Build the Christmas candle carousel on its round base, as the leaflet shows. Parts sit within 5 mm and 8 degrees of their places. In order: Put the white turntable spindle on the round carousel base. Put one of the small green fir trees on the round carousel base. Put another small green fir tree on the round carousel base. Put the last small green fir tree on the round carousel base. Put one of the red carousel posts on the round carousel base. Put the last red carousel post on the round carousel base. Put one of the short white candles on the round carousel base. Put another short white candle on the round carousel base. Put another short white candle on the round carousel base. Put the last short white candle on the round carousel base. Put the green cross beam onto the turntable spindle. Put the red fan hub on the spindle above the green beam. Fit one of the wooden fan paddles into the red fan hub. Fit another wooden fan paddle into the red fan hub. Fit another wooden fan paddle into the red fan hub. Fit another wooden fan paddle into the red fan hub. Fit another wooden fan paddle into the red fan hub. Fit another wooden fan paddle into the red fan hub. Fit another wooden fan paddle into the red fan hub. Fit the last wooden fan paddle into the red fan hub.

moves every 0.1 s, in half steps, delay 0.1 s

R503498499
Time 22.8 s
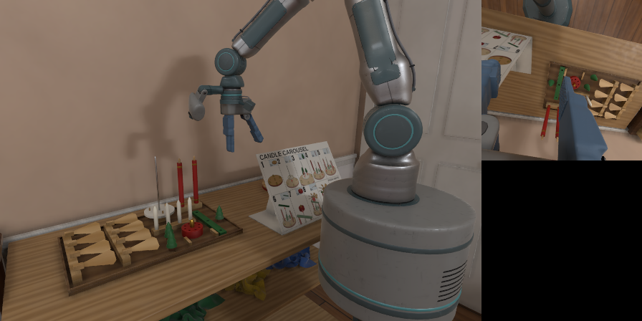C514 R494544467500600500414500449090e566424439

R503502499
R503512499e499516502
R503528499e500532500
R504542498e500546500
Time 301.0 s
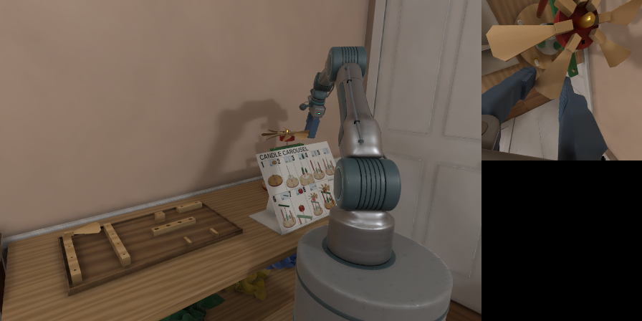C514 R583551596489593536503464593044e580476478

R493498456500550500500
R489496457499548498500
R486496460499548498500
R483498461500546500500
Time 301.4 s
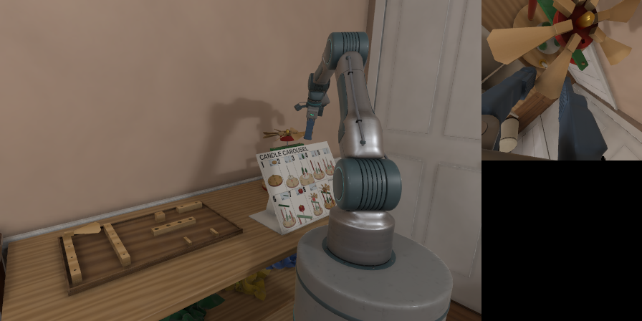C514 R581551588502592538535463586044e576469470

R484498465500542500500
R485498471498536501500
R485496478499528501500
R496496490499508501500
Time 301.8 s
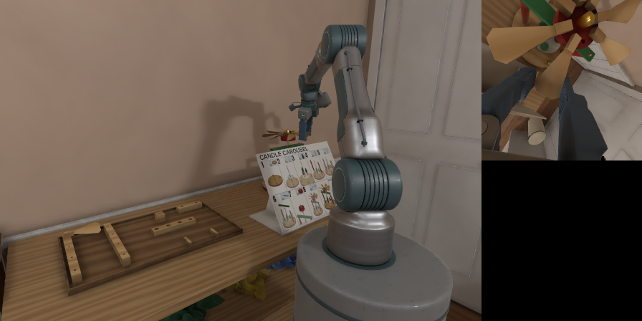C514 R578551582512592536558464573044e572467466

R504496501498488499500
hold
R501498501500494500500
hold
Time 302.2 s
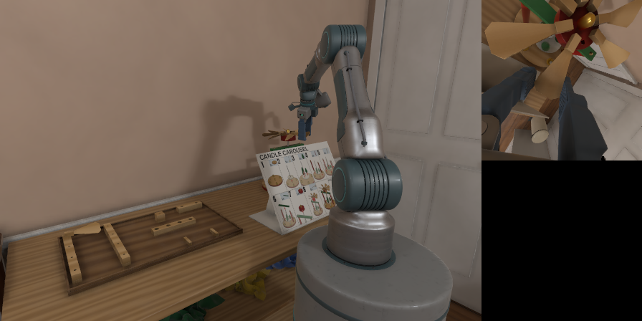C514 R579551582511593536555464575044e573467467

hold
hold
R500496497500500500510
R500496497500500500508
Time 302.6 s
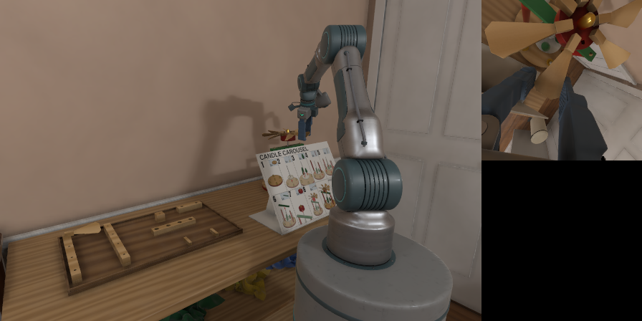C514 R578551582511593536555464575045e573468467

hold
hold
R500486497
R501464499
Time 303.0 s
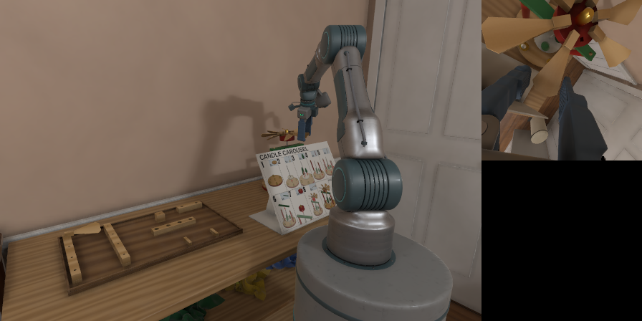C514 R578550582511593536555464575052e573468467

R497434497
R489408494500496500500
R463414481500492500500
R429446463501486501500
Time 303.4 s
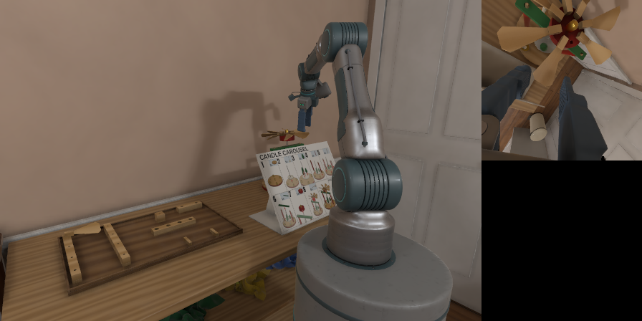C514 R576536581510593536553464577052e572465463

R403488449501480501500
R395514445501478501500
R395530445498478501500
R397534447498478501500
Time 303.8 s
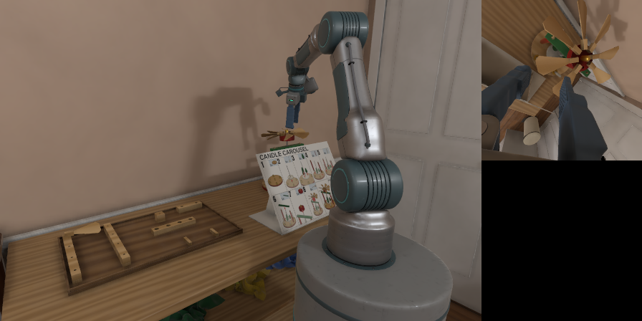C514 R556537571504592538542464583052e567461455

R398534446500478503500
R397532444501478502500
R397532444499478503500
R397534444499478503500
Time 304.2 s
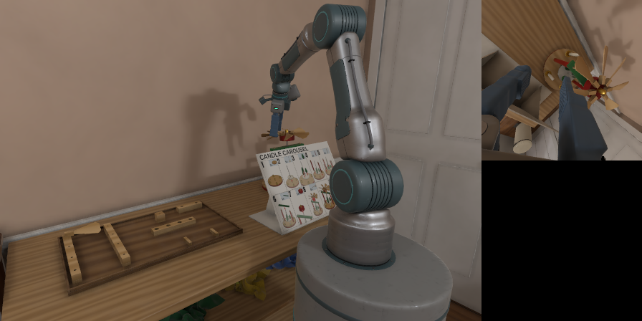C514 R535544561498592538529464589052e563459449

R399534444499480503500
R398534444499478503500
R398532446499478503500
R398534447499478503500
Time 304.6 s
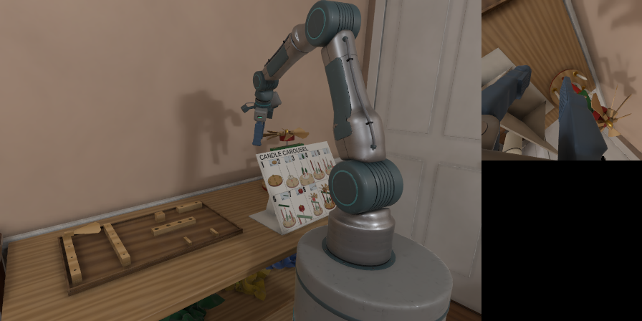C514 R515551551492593537516465592052e558459446

R399534446501478502500
R398534445501478502500
R398534444499478502500
R398534447499478504500
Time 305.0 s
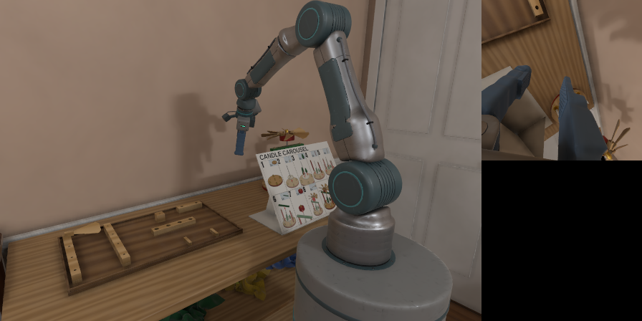C514 R494559540486592536503464593052e551460445

R400534445499478504500
R399534446499478504500
R400532446498478502500
R400534446500478502500
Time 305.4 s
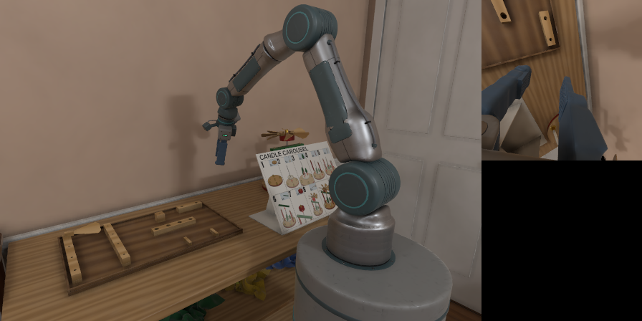C514 R474566530480592532489465593052e542462446

R401532447500478502500
R401534445500478502500
R400534447498478504500
R400534445500478504500
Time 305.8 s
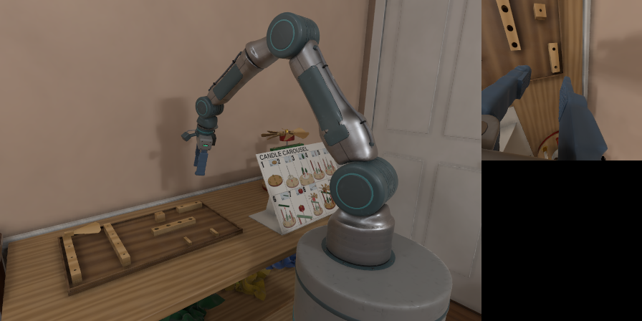C514 R453573519475592529475465590052e532467447

R402532447500478504500
R401532446500478502500
R400532447498480502500
R400534447500478502500
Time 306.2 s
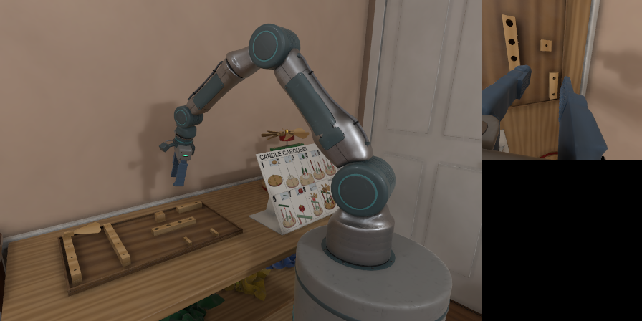C514 R432581509470592524462465586052e520474447

R401534447499478504500
R404534446499478504500
R402532447499478504500
R403532447498478504500
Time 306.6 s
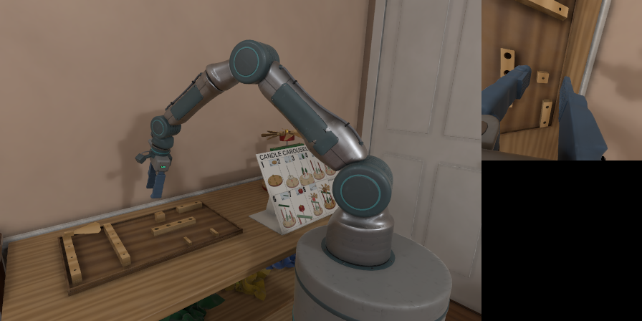C514 R412588498466592519450465580052e508484446

R401532446499478502500
R402532446499480502500
R402532446498480504500
R404534447498478503500
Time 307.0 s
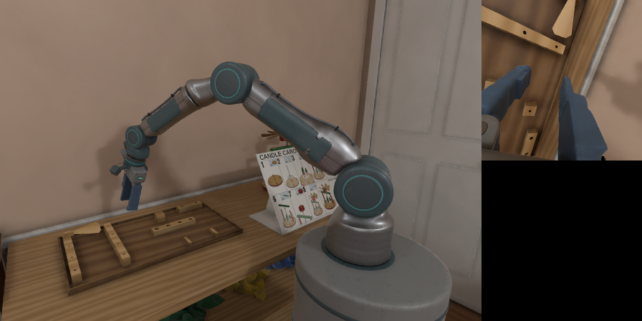C514 R391595487464592513439466572052e495498444

R404532450498478503500
R407530452500480503500
R422526458500484503500
R443518466500486503500
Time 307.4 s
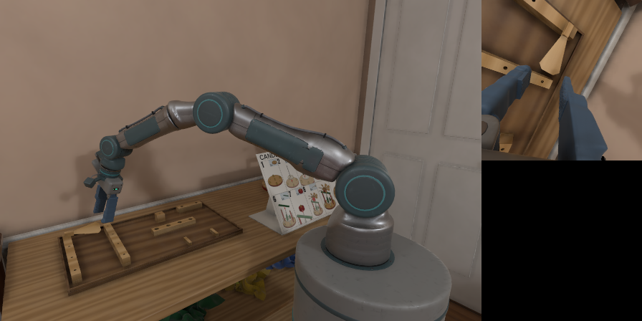C514 R373602478462592507430466563052e484517442

R466508481
R487500494
hold
R504496498499500501500
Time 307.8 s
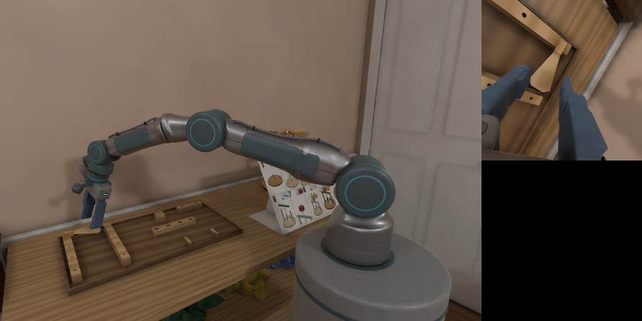C514 R368604475461592506428466560052e481524442

R504496498
hold
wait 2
R506496500
R507496501
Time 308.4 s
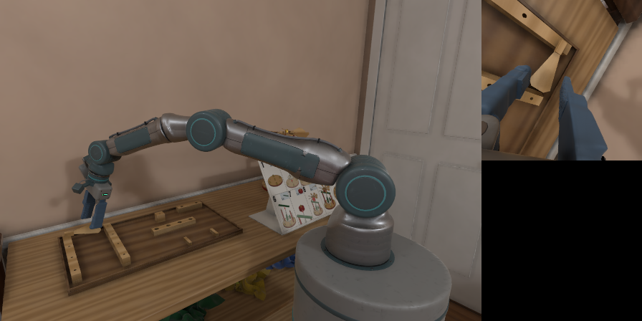C514 R368604475461592505428466560052e481523442

hold
hold
hold
R507518501501500501500
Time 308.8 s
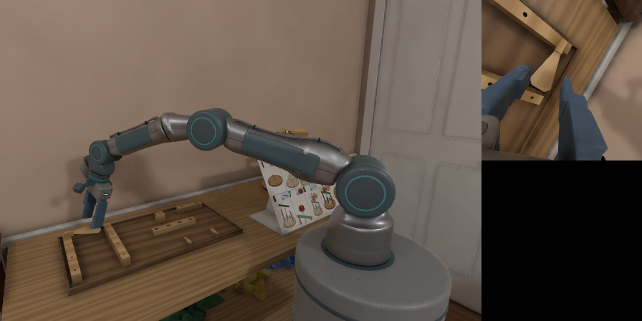C514 R368604476461592505428466560052e482523442

R510538501
R511544500501498501500
R507532498
R506514497501500501500
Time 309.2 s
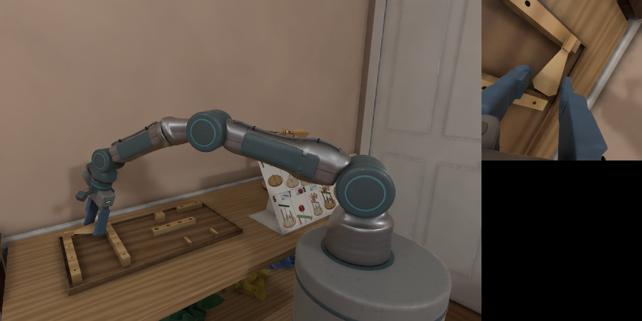C514 R369611476460591506428465560052e481524442

hold
hold
hold
R503496500
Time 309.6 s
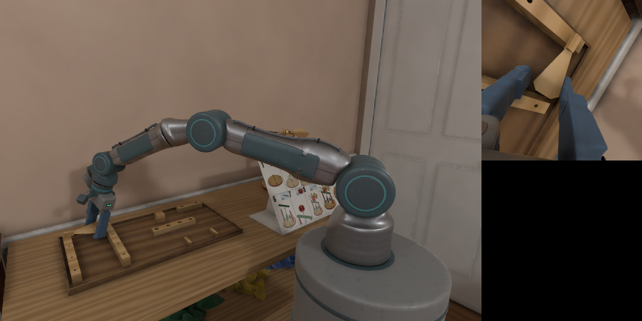C514 R369612475460591506428464560052e481524442

R503496500500500500460
R503496500500500500460
R503496500500500500460
R504496498500500500460
R504496498500500500490
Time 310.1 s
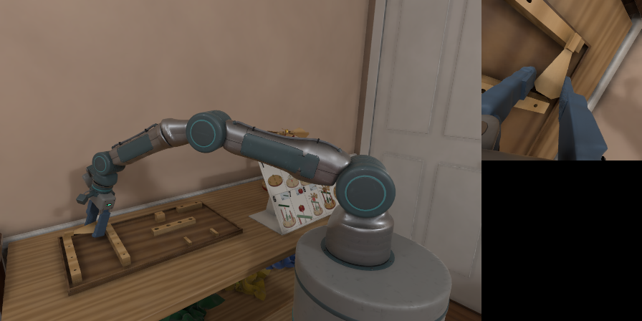C514 R369612476460592506428465560045e481524442

R503496500500500500490
R503482500500500500490
R503458500
R517438505501502501500
R543434513501504501500
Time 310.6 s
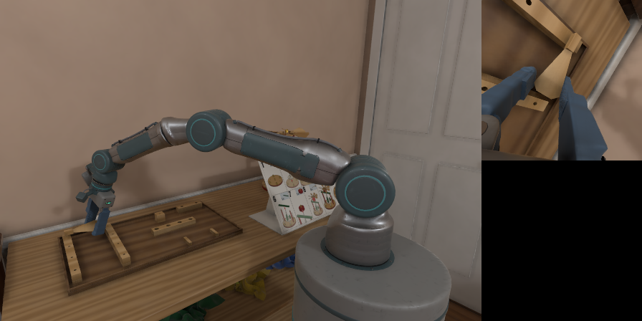C514 R369608476460592506428465560044e483520442

R573440524500506500500
R595450535499508499500
R607460539500510497500
R611466540500510497500
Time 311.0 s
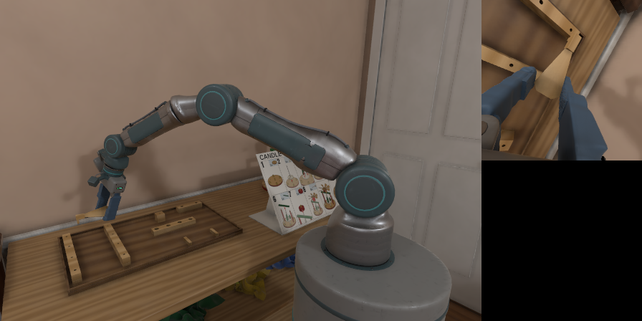C514 R384597481460591508431464563044e493499443

R610464539500510497500
R610464542500510497500
R611464543501510496500
R611464542501510496500
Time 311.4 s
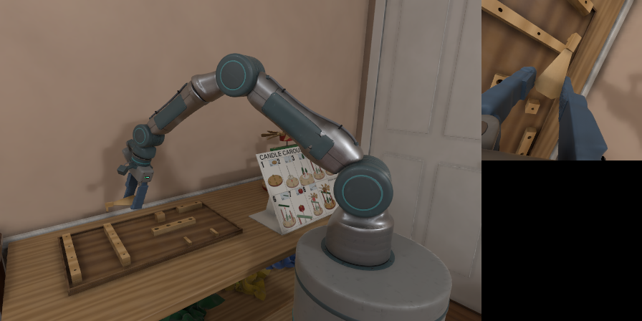C514 R406591489461592511435465567044e507484445

R609464544501510496500
R607464545499510497500
R609464546501510498500
R607464548501510498500
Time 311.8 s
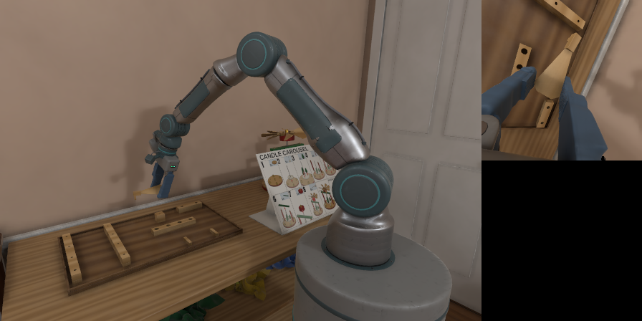C514 R427584498463592514440465572044e521473446

R606464549502510497500
R605464551500510496500
R606464552499510497500
R606464552499510497500
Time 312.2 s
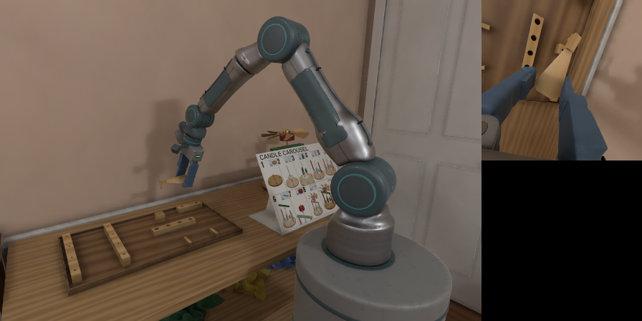C514 R448578508466592517444466575044e534466446

R605464554501510498500
R602462555502510496500
R602462556500510496500
R602464556499510497500
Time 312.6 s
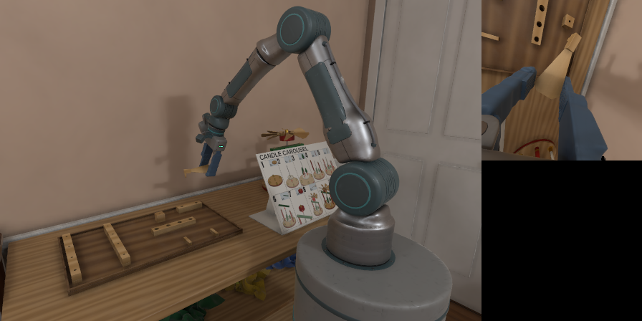C514 R469571518467593519449466579044e545461445

R601466559501510498500
R601464559501512498500
R601462559502512496500
R599464560501510496500
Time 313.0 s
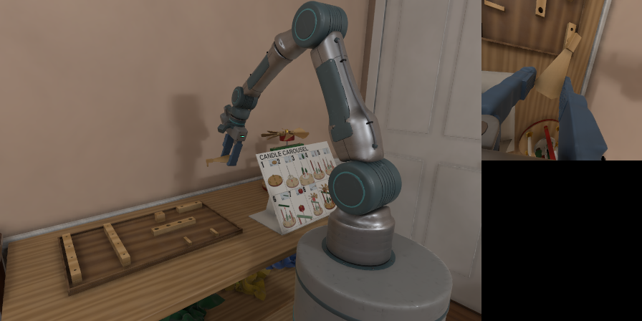C514 R489564530470593521455467583044e554459445

R599464562501510496500
R597464563501510498500
R597464564501510498500
R595464565501510498500
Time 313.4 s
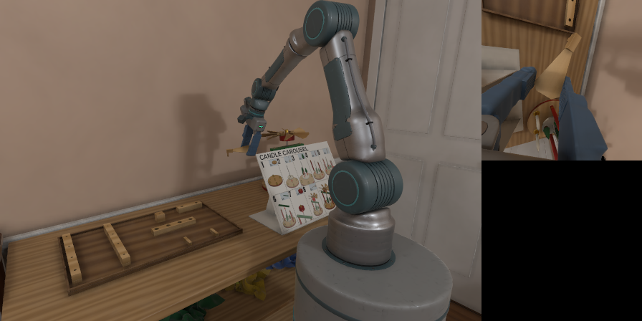C514 R509557543472593523460467585044e560459448

R593466565501512498500
R594464565501512498500
R595464565501510496500
R593464567501510496500
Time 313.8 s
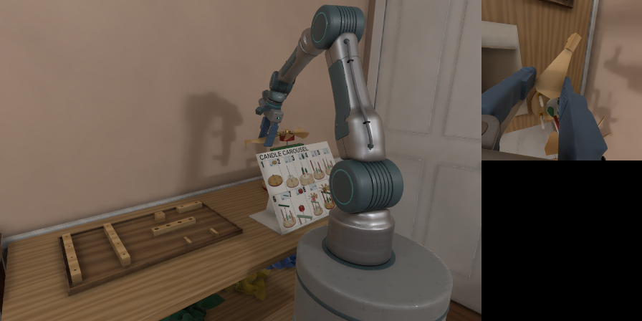C514 R528550556475594525466468588044e565460453

R589466569500510498500
R590464569500510498500
R588464571502510498500
R588464570503512496500
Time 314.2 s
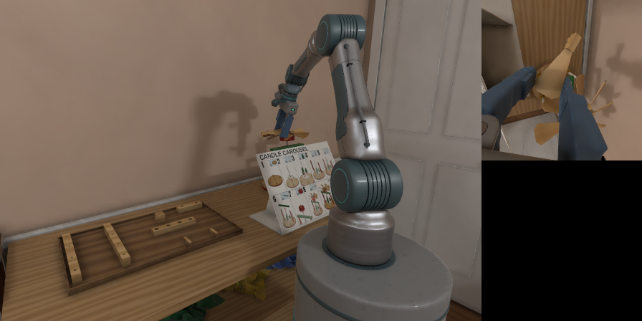C514 R547543570478594526472469591044e570465462

R586464570500512498500
R586464572500510498500
R586466574500510498500
R587468575502510498500
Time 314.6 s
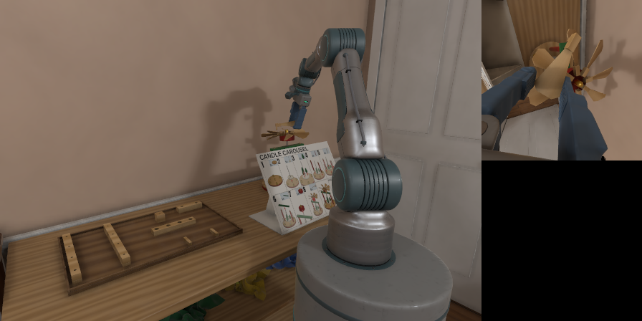C514 R564537585481594527478469592044e576473475

R583484571502510498500
R576512563502510498500
R554540547
R527554521502504498500
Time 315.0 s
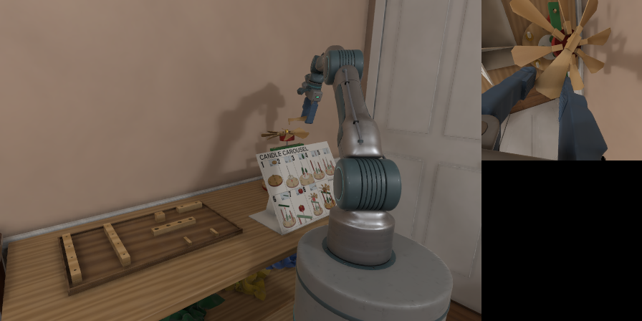C514 R581536599484595528484469594044e582486488

R504544502
R498522494
hold
R500498496
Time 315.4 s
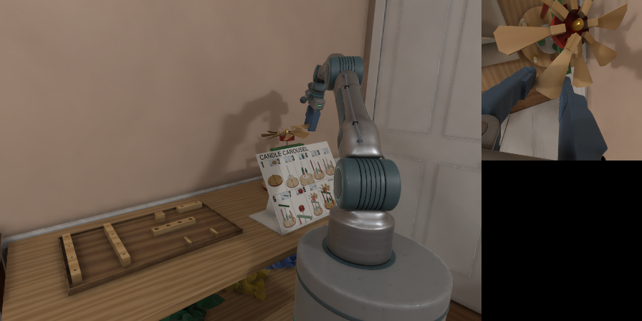C514 R583544601485594529485468594044e582486488

hold
hold
R498500498
R500502500
R500504500500498498500
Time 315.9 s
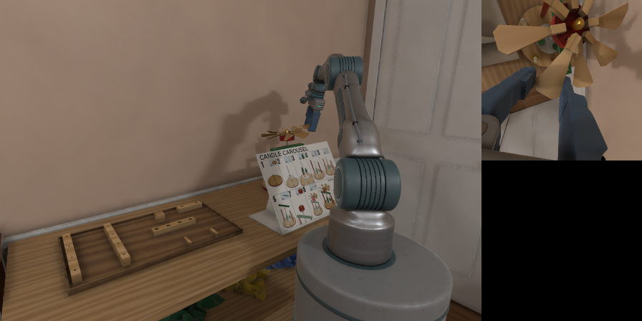C514 R583544601484594529485469594044e582486488

R500504498
hold
hold
hold
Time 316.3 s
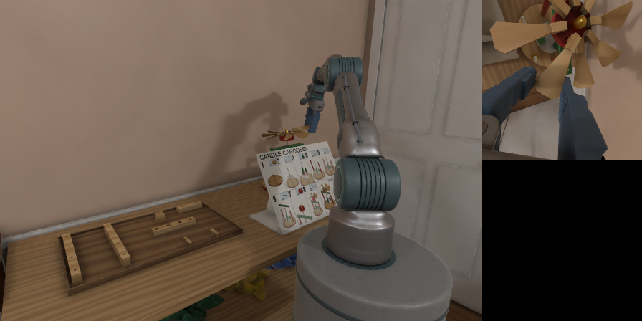C514 R583545601485595529484469594044e582487488

hold
hold
hold
R496498496
R496498494
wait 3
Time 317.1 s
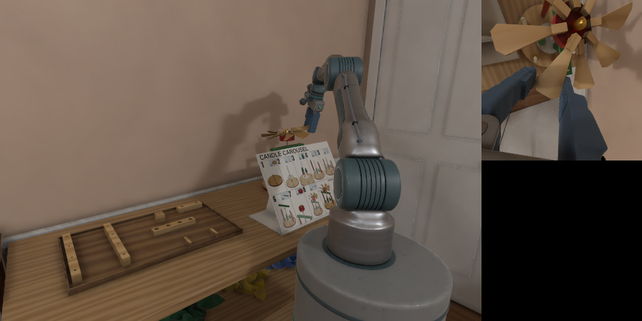C514 R582545601485595529484469594044e582486488

R498498496
R496498494502500498500
R496500494
R498500496
R500504498
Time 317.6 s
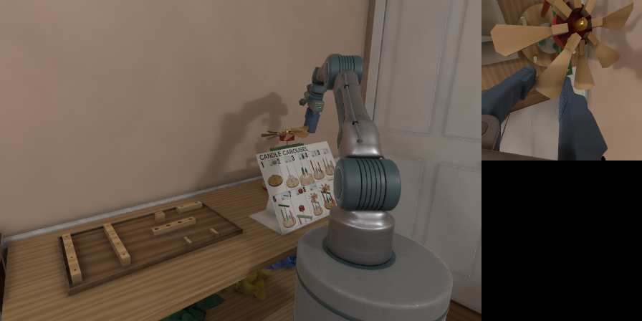C514 R582546601486594530483468593044e581485487

R502508498
R500510496
R500510496
R500508496
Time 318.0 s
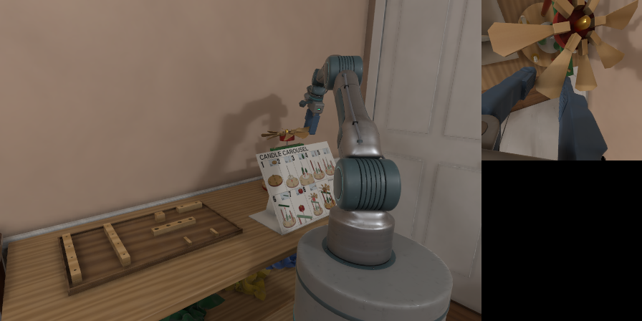C514 R582548601486594529483468593044e582486487

R500508496
R500506496
R500500496
hold
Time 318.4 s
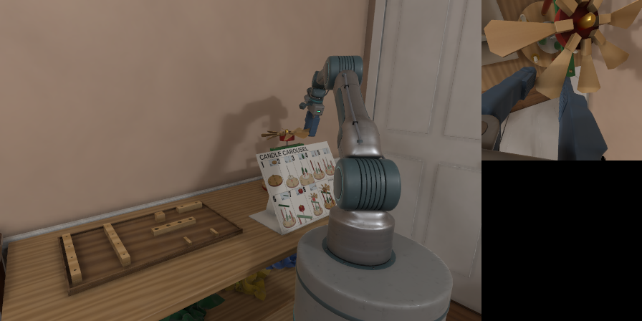C514 R582550601486594529483468593044e582486487

hold
hold
R502500498500500504500
R504504498502500508500
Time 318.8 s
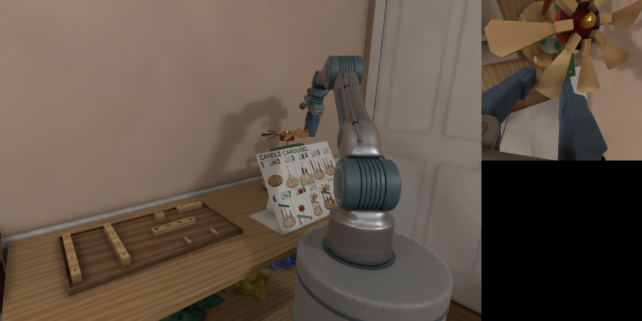C514 R582550601486594529483468593044e582486487

R508508498502500512500
R508508498502500512500
hold
hold
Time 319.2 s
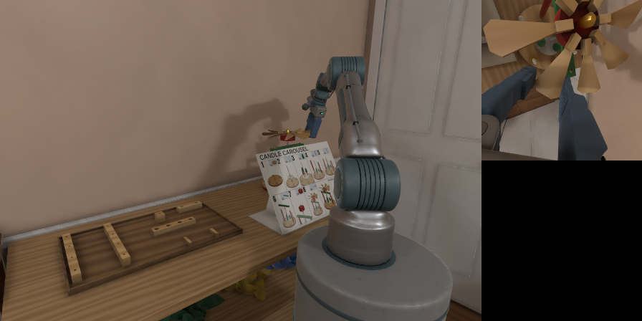C514 R584552601478593530486466593044e585487488

R498498496
hold
hold
hold
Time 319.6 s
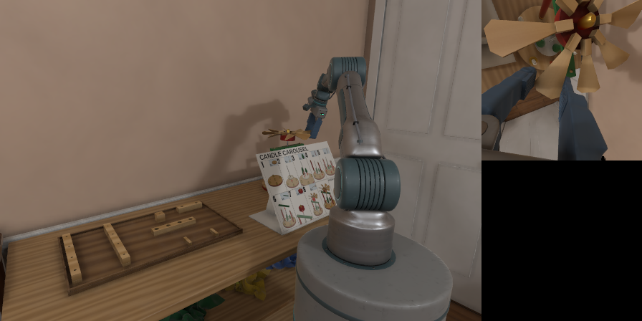C514 R584552601478593530486466593044e585486488

hold
R500500496
hold
hold
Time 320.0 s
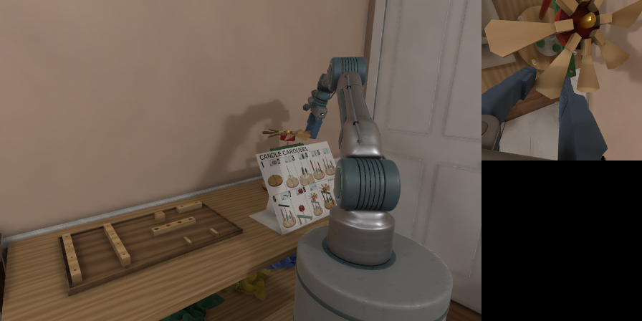C514 R584552601478593530486466593044e585486488

hold
R498498496500500498510
R498498496500500500508
hold
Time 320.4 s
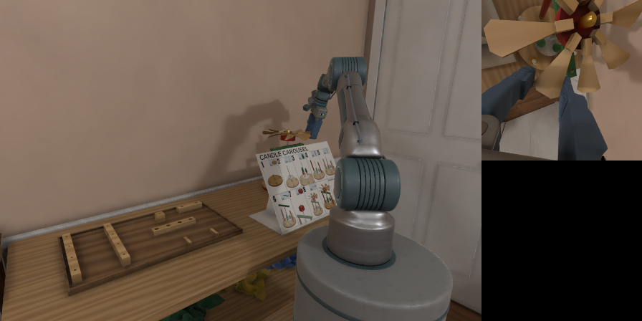C514 R584553601478593530486466593053e585486488

R500496498500500500500
R500482498
R498460500
R498432490498500498500
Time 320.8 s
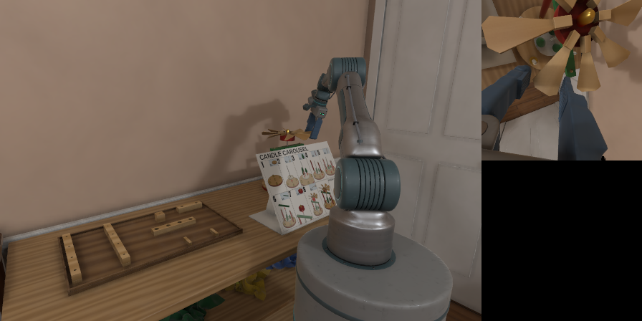C514 R584550602478593530486467593053e585487488

R498414468494500496500
R499414436488502492500
R498430402482502488500
R497450384480502486500
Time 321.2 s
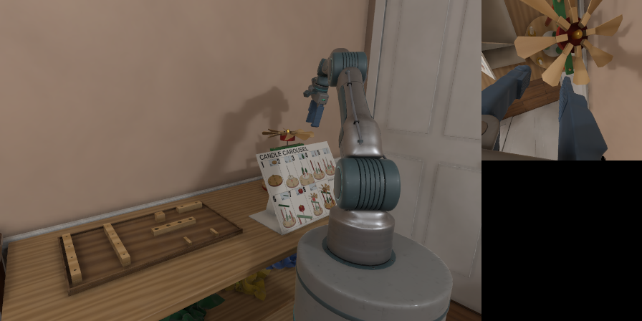C514 R584535591483596523485474595053e583480482

R498460382478502485500
R499466398481502487500
R498474422485502489500
R499484450488500493500
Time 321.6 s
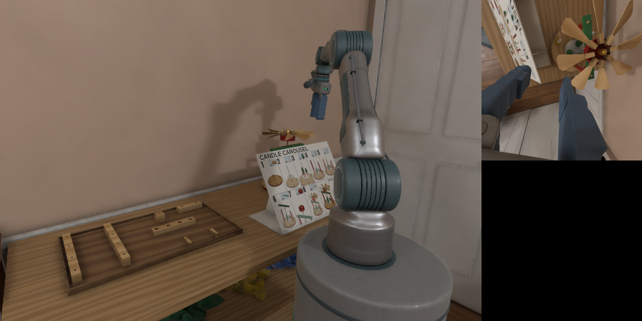C514 R583528571492599512485487598053e579469469

hold
R501496492
hold
hold
